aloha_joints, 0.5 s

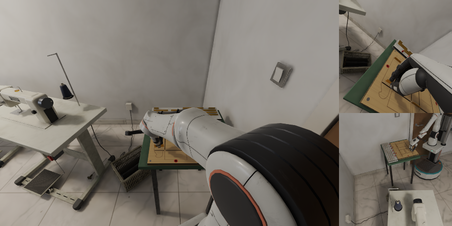R joints -3 -8 132 -50 34 48, 537 -33 877, -3 -8 -100, 92 -39 1, 0, tips 21 57 176, 33 75 178, 9 75 177, -14 60 80, -31 59 72. Torso joints 390. Base. Head -23 36. Camera 21 122 1473, 75 -32 -59, -39 -92 0
[-0.055, -0.135, 2.302, -0.880, 0.590, 0.837, 0.00, 0.021, 0.057, 0.176, 0.033, 0.075, 0.178, 0.009, 0.075, 0.177, -0.014, 0.060, 0.080, -0.031, 0.059, 0.072, 0.390, 0.000, 0.000, 0.000, -0.400, 0.627]

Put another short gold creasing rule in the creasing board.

[-0.054, -0.107, 2.312, -0.902, 0.564, 0.880, 0.00, 0.023, 0.075, 0.170, 0.032, 0.068, 0.175, 0.008, 0.068, 0.174, -0.014, 0.061, 0.080, -0.030, 0.059, 0.072, 0.390, 0.000, 0.000, 0.000, -0.400, 0.627]
